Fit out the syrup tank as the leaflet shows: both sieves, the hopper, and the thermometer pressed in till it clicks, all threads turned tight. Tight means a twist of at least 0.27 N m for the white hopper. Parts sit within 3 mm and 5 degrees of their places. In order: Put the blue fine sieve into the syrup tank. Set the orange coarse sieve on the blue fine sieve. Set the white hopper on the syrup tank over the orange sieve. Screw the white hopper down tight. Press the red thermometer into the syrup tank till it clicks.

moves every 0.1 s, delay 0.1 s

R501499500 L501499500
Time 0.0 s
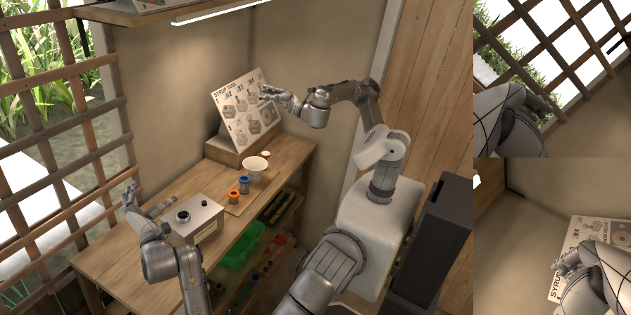C534 R528629552403486518516516598104t509490633i525612635m507613635r489613631e634638573 L442660440523497597596518478104t509510633i525388635m507387635r489387631e497732341

R501500500 L501498500
Re499498501 L501495500e499496501
Re498495502 L502490499e500491501
Re498493502 L502486499e500487501
Re497492503 L502484500e500485501
Re497491503 L501482500e499483501
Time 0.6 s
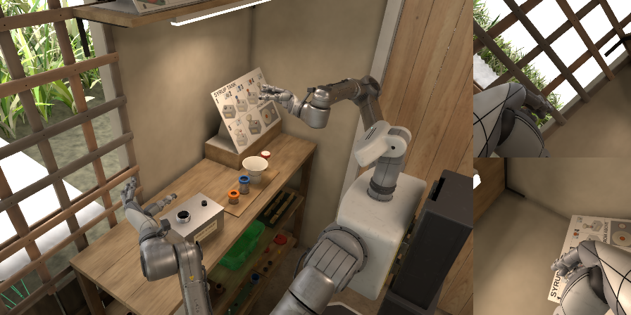C534 R527629552403486518516516598104t509490633i525612635m507613635r489613631e633636574 L442656439523497597596518478104t509510633i525388635m507387635r489387631e497729341

Re496490503 L501481500e499481501
Re496490503 L501480500e500481501
Re496489503 L502480500e500480501
Re496490503 L502481500e500482501
Re496492503 L501483500e500484501
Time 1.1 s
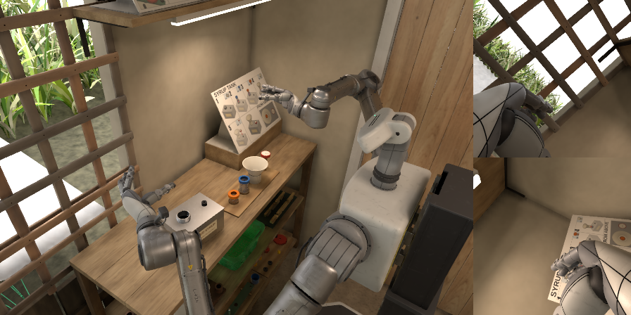C534 R527629552403486518515516598104t509490633i525612635m507613635r489613631e632630575 L442646440523497597596518478104t509510633i525388635m507387635r489387631e497719341

R502499500e497494502 L501486500e499487501
Re498496501 L501490499e499491501
R501499499 L501494499e499495501
hold
L502498500
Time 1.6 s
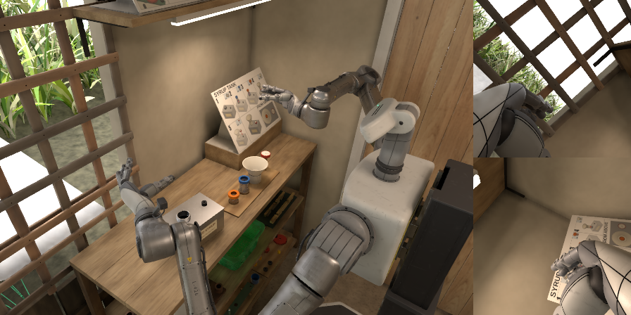C534 R528629552403486518516516598104t509490633i525612635m507613635r489613631e631627576 L442640439523497597596518478104t509510633i525388635m507387635r489387631e497713341

hold
hold
R502499500
B501503500
L501499500 B503514500
B507529500
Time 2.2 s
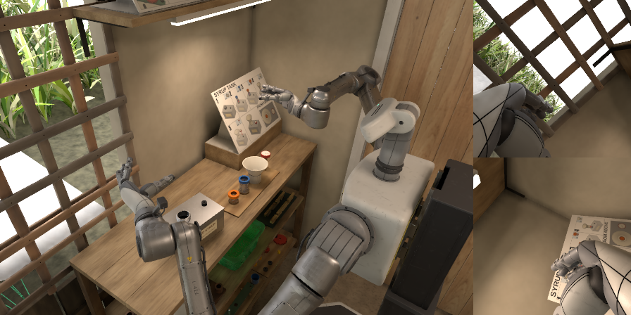C534 R527629552403486518516516597104t509490633i525612635m507613635r489613631e630626576 L442640439523497597596518478104t509510633i525388635m507387635r489387631e496713341

B511543500
B512550500
B512550500
B511543500
B508531499
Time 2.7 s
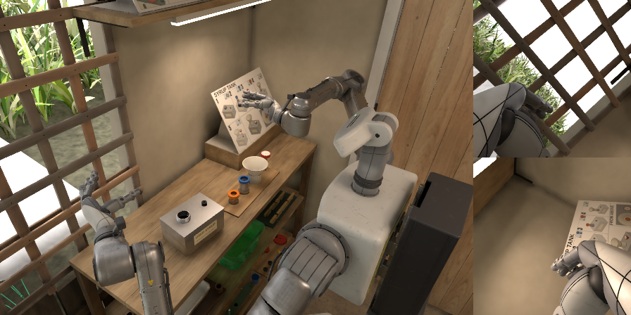C534 R507629536403486518516515598104t509490633i525612635m507613635r489613631e612626562 L421641423523496597596518478104t509510633i525388635m507387635r489387631e479713327

B504515500
hold
hold
hold
hold
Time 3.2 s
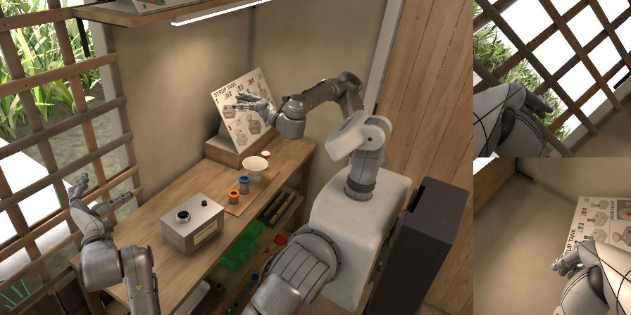C534 R504629534403486518516516597104t509490633i525612635m507613635r489613631e607626557 L418640421523497597596518478104t509510633i525388635m507387635r489387631e472713322

hold
hold
hold
hold
hold
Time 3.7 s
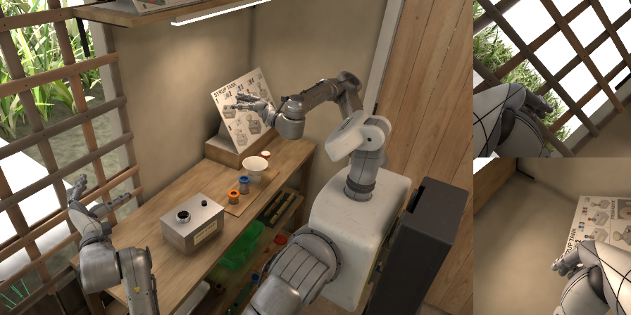C534 R503629533403486518516516597104t509490633i525612635m507613635r489613631e606626557 L417640420523497597596518478104t509510633i525388635m507387635r489387631e472713322

Rr499483501
Rr499454491
Ri501500500r500435460
Rr501453443
Rr502481455
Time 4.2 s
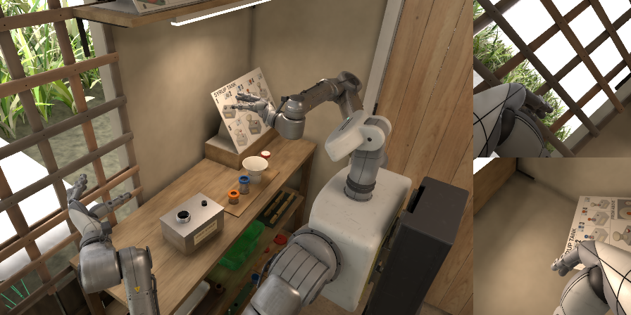C534 R503629533403486518516516597104t509490633i525612635m507613635r488550605e606626557 L417640420523497597596518478104t509510633i525388635m507387635r489387631e472713322

hold
Rr500500494
Rr500501498
R501500500
R500501502499499500500
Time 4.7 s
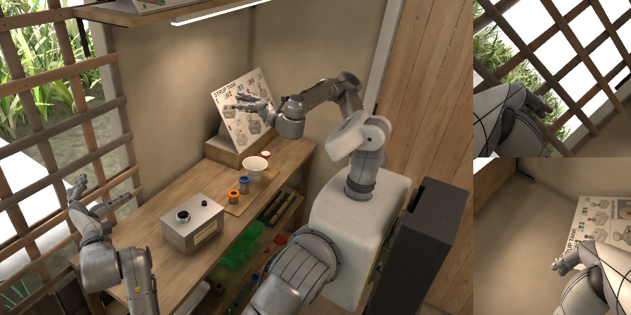C534 R503629533403486518516516597104t509490633i526612635m507613635r489543572e606626557 L417640420523497597596518478104t509510633i525388635m507387635r489387631e472713322

R499504504498497499500
R499506507496496499500
R499509509495495499500e517509502
R499511511494493498500e522512501
R499511513493492498500e529511501
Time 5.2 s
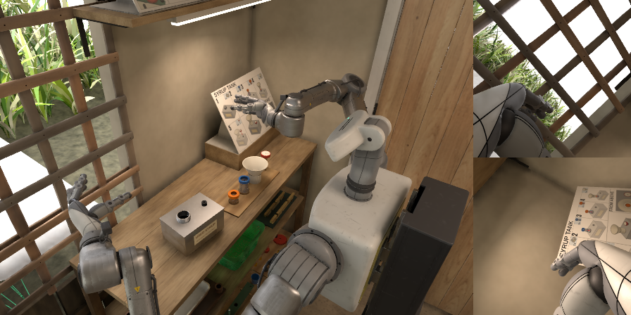C534 R501633536401489512509522597104t509490633i526612635m507613635r489544572e611629557 L417640420523497597596518478104t509510633i525388635m507387635r489387631e472713322

R501512514492491499500e530510498
R503512515491490500500e534509496
R506511515490488501500e539507493
R509508516489487502500e541505490
R513505516489488503500e541500487
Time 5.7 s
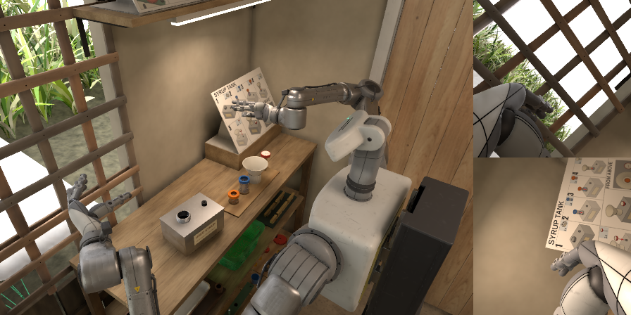C534 R502640543401489495492538592104t509490633i526612635m507613635r489544572e628634556 L417640420523497597596518478104t509510633i525388635m507387635r489387631e472713322

R518503517489488504500e542496483
R524500519487489506500e544493479
R530495521486490507500e543488475
R533488521486491508500e538481472
R533480519487491510500
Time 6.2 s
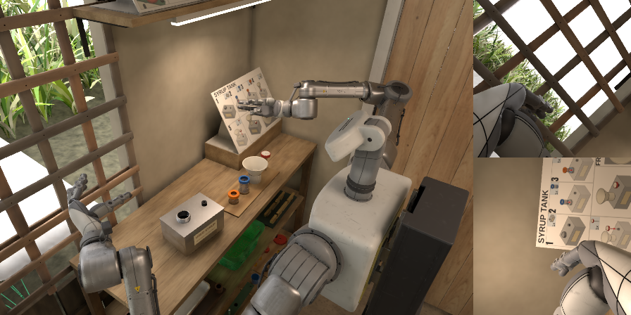C534 R513639553405476480470556577104t509490633i526612635m506613635r489544572e651631546 L417640420523497597596518478104t509510633i525388635m507387635r489387631e472713322

R532473515489491511500
R530466510491491512500e516465470 L500500499
R526462505493490512500e507460471
R521460499495490512500e498460474
R516458495497490513500e492464478
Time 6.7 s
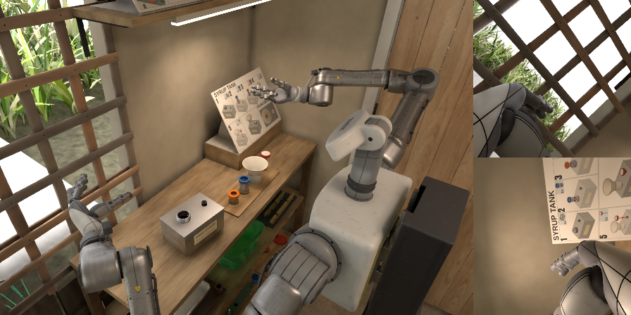C534 R529622559416453472446560559104t509490633i526612635m506613635r489544572e662613529 L417640420523497597596518478104t509510633i525388635m507387635r489387631e472713322

R511459492499489512500e486466481
R507462490500489511500e482470485
R504466488500489510500e480474488
R501471487501490509500e479478491
R499476487501491507500e479481494
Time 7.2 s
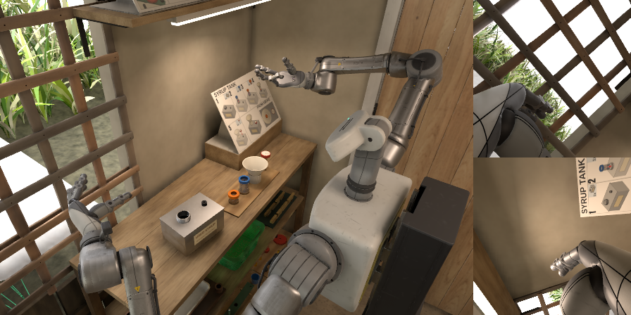C534 R533601553434438458425549545104t509490633i526612635m506613635r489544572e655595518 L417640420523497597596518478104t509510633i525388635m507387635r489387631e472713322

R499480488500492506500e482485496
R499485490500493505500e485490498
R500491493501495503500e488494500
R500495497501497502500e492497501
R501497498
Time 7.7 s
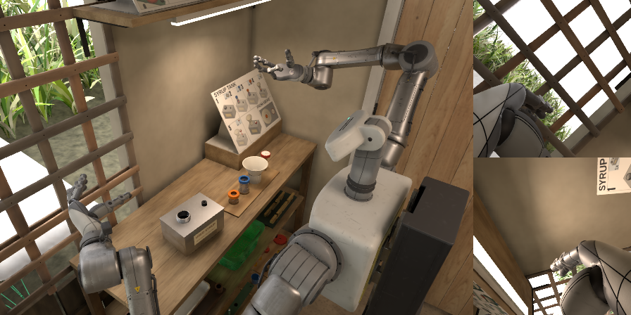C534 R532593548445433450417542536104t509490633i526612635m506613635r489544572e646587515 L417640420523497597596518478104t509510633i525388635m507387635r489387631e472713322

hold
hold
hold
R501500500
R502499500499500501500t501504501i500498501m500498500 L501501499
R505495501496499504500t501507501i500494501m500495500e509511509 L499508493499499498500
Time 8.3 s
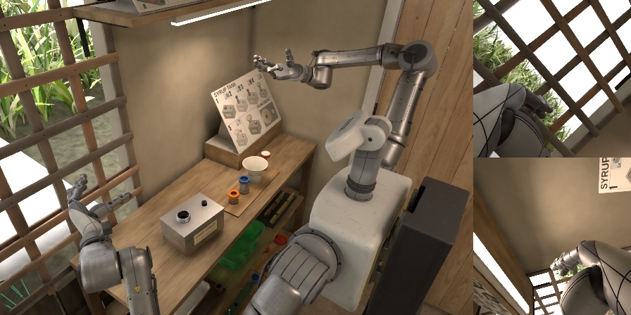C534 R532593548446433450416541535104t509490633i526612635m506613635r489544572e645587515 L417640420523497597596518478104t509510633i525388635m507387635r489387631e472713322

R509491502492499507500t501509500i500491500m500492500e517522516 L497518486498497496500
R515485505487498512500t502510500i500492499m500490500 L496529477497495495500
R519481507483497516500t502510500m500489500 L496537470496493493500
R520482510481496518500t502510500i500495499m500489500 L497541466495492492500
R521484512480496518500t501505500i500493500m500490500 L498541464494493492500
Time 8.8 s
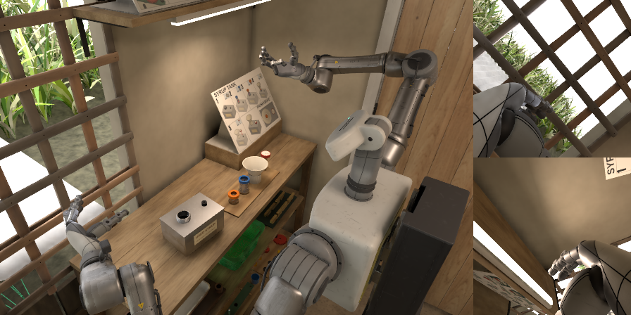C534 R538586551460417462409532526080t511504634i526600635m506600635r489544572e654597522 L415652411516499599598509484104t509510633i525388635m507387635r489387631e482717315

R523487515480496518500t501504500m500495500e509528517 L501539463494493493500
R524488516480496519500t501504500i500494500m500495500e507526516 L503538462494493493500
R524491519480496519500i500495500e505526516 L505536461493493493500
R524494521480496518500t500504500i500497500r500500499 L507535460493492493500
R524499522480496518500t501512499i500494500m500494499r500500497 L510533459493492493500
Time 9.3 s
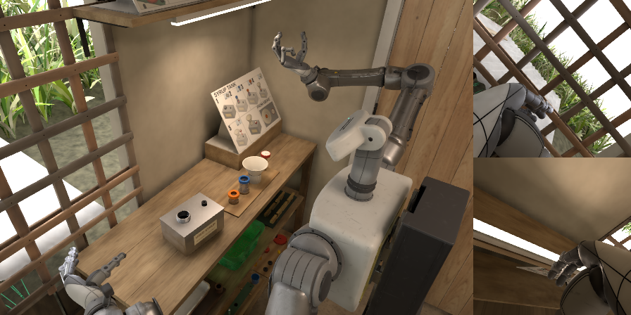C534 R551579561493400495401507511062t512512634i526591635m506589635r489544572e658611530 L415674391502509600600494498104t509510633i525388635m507387635r489387631e503720303

R522502522480496518500t500501500i500499500m500499500r500499500 L511529460493493493500
R520506523479496518500t499497500m500502500r500500501 L510522468494494494500
R519509524479496517500 L508515478495496496500
R518513525479496516500 L504508488
R517516525479496516500
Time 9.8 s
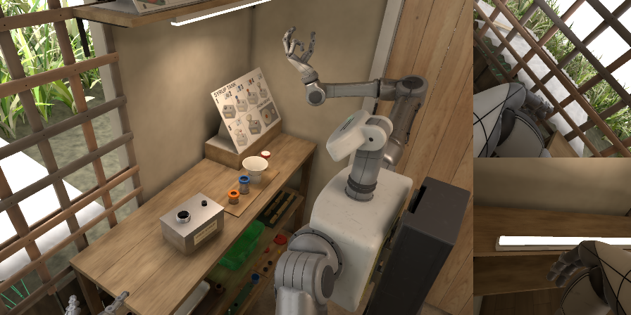C534 R563581575523409533403478507058t513514634i526589635m506589635r489544571e659623537 L419689373492521597598484512104t509510633i525388635m507387635r489387631e520719295

R514521525479496516500e496537516
R511524524478496516500
R508528523478495515500
R505529520479495514500
R501532518478495513500
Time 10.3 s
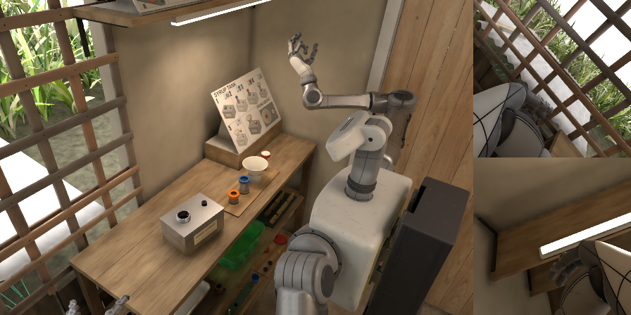C534 R570594590541439568412455513059t513513634i526589635m506589635r489544571e657640544 L419690372492521597598484512104t509510633i525388635m507387635r489387631e521718294

R497535516478495512500e487534512
R493539513477495512500e483532511 Le499502502
R489542511477495511500e481531511
R485543508478494510500e481531509
R484540504479494509500
